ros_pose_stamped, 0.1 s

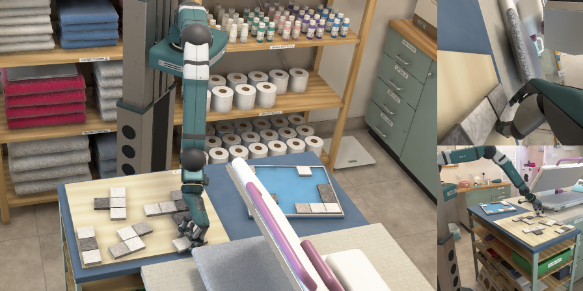R 399 -623 884, -22 -39 -89, 87 -50 0, 25, tips 16 19 124, 14 74 125, 7 45 64. Base. Camera 907 -1768 2099, -30 77 -57, 90 42 10
pose: {position: {x: 0.3991, y: -0.6229, z: 0.8836}, orientation: {x: 0.842, y: 0.488, z: -0.199, w: 0.114}}
gripper: {position: 0.0249}
thumb: {thumb_x: 0.0156, thumb_y: 0.0192, thumb_z: 0.1244}
index: {index_x: 0.0143, index_y: 0.0737, index_z: 0.1251}
middle: {middle_x: 0.0066, middle_y: 0.0445, middle_z: 0.0636}
base: {forward: 0.0000, left: 0.0000, turn_left: 0.000}

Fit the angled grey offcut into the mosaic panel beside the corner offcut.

pose: {position: {x: 0.4057, y: -0.6197, z: 0.8818}, orientation: {x: 0.793, y: 0.530, z: -0.249, w: 0.168}}
gripper: {position: 0.0094}
thumb: {thumb_x: 0.0164, thumb_y: 0.0482, thumb_z: 0.1164}
index: {index_x: 0.0187, index_y: 0.0455, index_z: 0.1162}
middle: {middle_x: 0.0066, middle_y: 0.0445, middle_z: 0.0635}
base: {forward: 0.0001, left: 0.0000, turn_left: 0.000}
